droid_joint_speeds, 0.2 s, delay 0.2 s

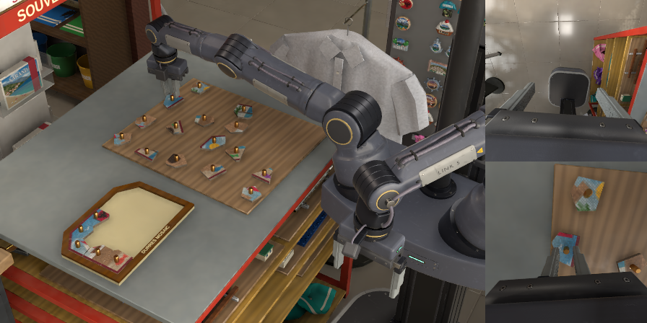R joints 88 60 -29 20 23 79 70, 7 -848 46, -11 -3 -99, -23 97 0, 23. L joints -30 28 -4 93 -17 70 34, 441 66 236, 0 0 -100, 0 -100 0, 110. Torso joints 528. Base. Camera 1308 476 1281, -60 -49 -63, -62 78 -1

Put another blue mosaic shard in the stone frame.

[0.01, 0.04, 0.00, -0.02, 0.00, -0.02, 0.01, 0.79, 0.00, 0.00, 0.00, 0.00, 0.00, 0.00, 0.00, 0.00, 0.000, 0.000, 0.000, 0.00]
